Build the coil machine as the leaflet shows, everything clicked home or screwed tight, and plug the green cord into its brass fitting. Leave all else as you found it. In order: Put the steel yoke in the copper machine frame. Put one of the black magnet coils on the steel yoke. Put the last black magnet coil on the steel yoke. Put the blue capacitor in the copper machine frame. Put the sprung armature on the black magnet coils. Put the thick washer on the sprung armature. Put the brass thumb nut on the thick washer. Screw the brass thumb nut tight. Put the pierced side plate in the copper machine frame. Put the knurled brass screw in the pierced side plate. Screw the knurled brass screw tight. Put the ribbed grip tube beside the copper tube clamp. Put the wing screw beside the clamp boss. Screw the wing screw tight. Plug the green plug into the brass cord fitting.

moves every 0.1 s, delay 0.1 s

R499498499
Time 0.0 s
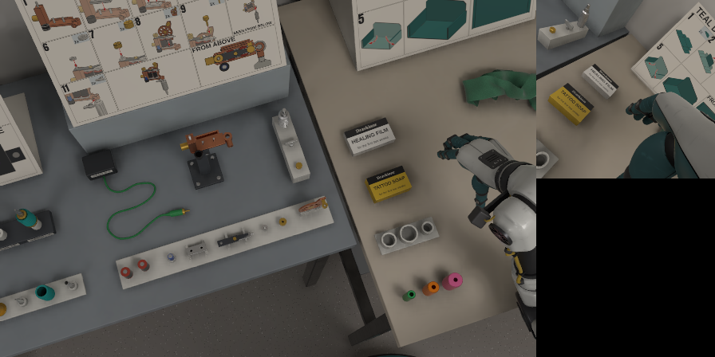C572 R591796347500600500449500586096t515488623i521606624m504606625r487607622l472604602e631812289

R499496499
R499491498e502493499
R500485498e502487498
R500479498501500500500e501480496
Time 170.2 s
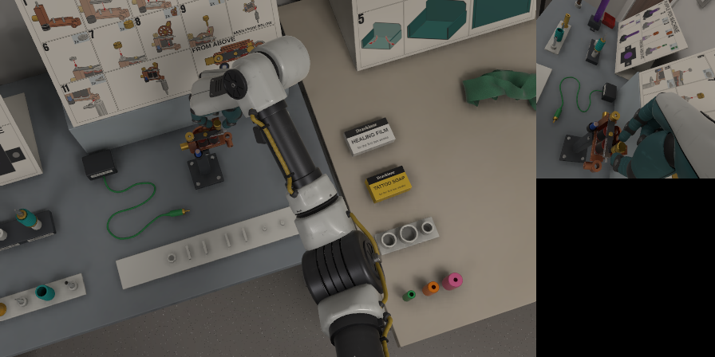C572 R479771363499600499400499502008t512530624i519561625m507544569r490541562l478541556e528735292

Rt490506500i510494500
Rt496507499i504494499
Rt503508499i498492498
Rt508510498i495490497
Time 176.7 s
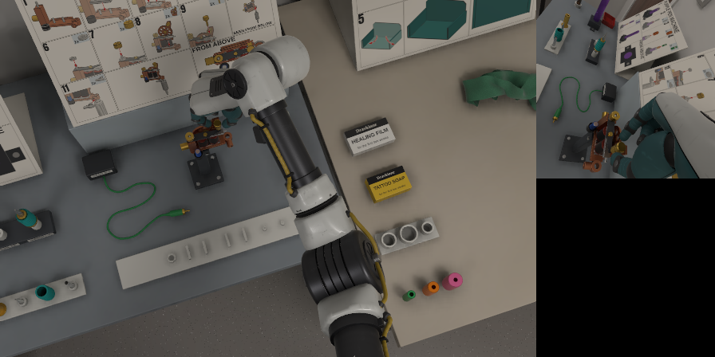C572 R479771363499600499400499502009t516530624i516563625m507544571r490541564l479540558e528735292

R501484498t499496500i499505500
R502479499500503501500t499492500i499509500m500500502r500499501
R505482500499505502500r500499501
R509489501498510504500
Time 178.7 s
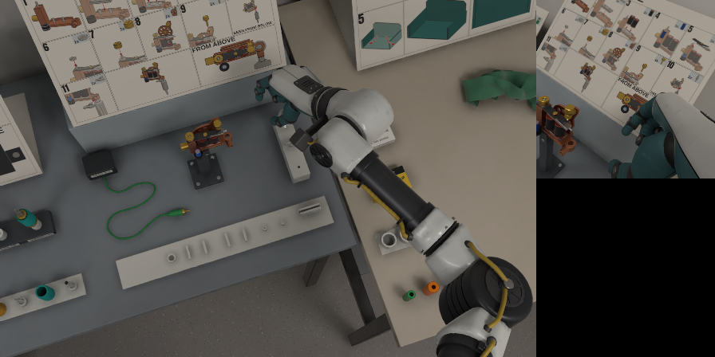C572 R503774371457590502453475585020t514522625i515571625m506543574r490540566l479539559e578730280

R515516501496518508500
R514516501496519507500
R513516501496519507500
R512516500496519508500
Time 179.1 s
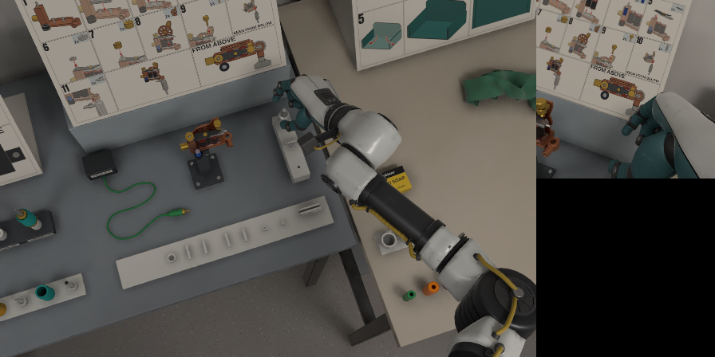C572 R508780373449586509478477595020t514522625i515571625m506543574r490540566l479539559e581734276

R510516500497519508500
R509517500497518508500
R508517501496518508500
R508517502496518508500
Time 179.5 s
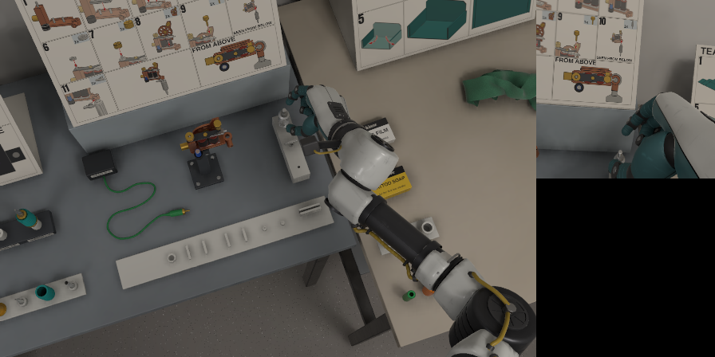C572 R513787374444580518505481598020t514522625i515571625m506543574r490540566l479539559e579743271

R506517502496519507500
R506518501496519507500
R505517501497519507500
R505518501497518508500
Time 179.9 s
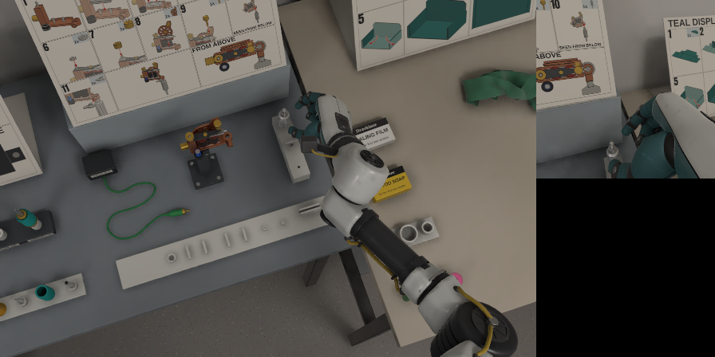C572 R515795375442576529531488594020t514522625i515571625m506543574r490540566l479539559e573751267

R504518501497518508500
R503516502497516507500
R501515502497514505500
R498514504498510504500
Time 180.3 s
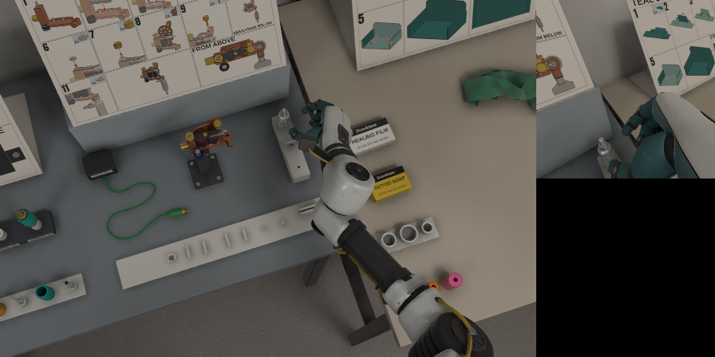C572 R517802377442571539553496585020t514522625i515571625m506543574r490540566l479539559e566757265

R495512504499507502500
R495508503499503501500
hold
hold
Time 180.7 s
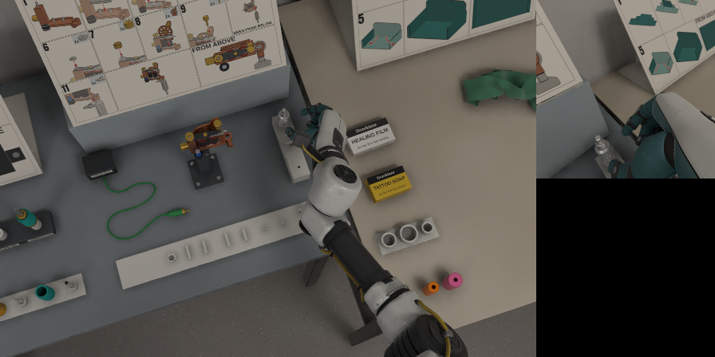C572 R516807378443571542560500580020t514522625i515571625m506543574r490540566l479539559e560760265

hold
hold
R495503504
R490508508
R487511509
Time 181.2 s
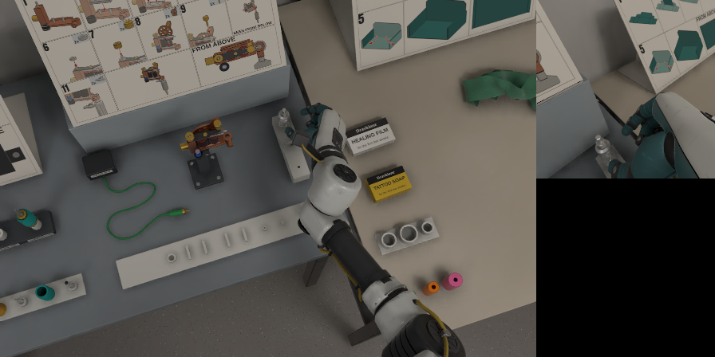C572 R515808379443571542559500580020t514522625i515571625m506543574r490540566l479539559e556761266

R488510507
R490509506
R492507505
R495504502
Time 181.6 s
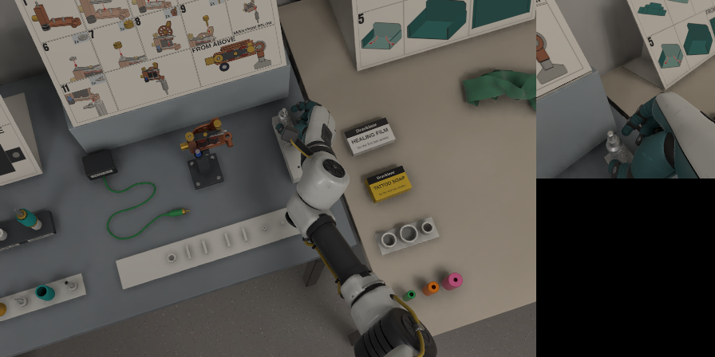C572 R511812383443571542559500581020t514522625i515571625m506543574r490540566l479539559e547761268

hold
hold
Rt501506500i500495500
hold
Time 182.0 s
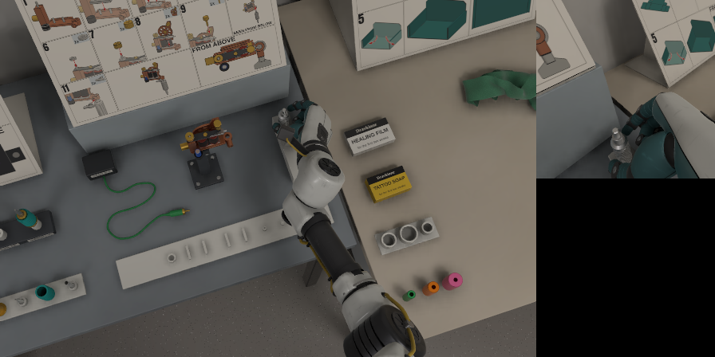C572 R510814383443571542559500580019t515523625i515570625m506543574r490540566l479539559e546761268

Rt501506500i500495500
Rt500505500i500495500
Rt500504500i500495500
Rt499504500i500495500
